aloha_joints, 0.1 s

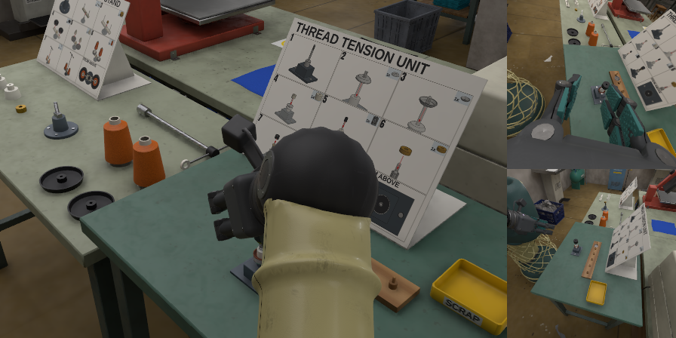R joints 104 81 108 120 -52 -70 157, 578 -300 238, 30 70 -65, 93 -38 2, 47. Torso joints 430. Camera 251 -682 620, 56 63 -54, 75 -67 0
[1.814, 1.417, 1.890, 2.094, -0.907, -1.221, 2.733, 0.42, 0.430]

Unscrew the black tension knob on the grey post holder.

[1.859, 1.250, 1.854, 2.015, -0.997, -1.414, 2.727, 0.42, 0.430]
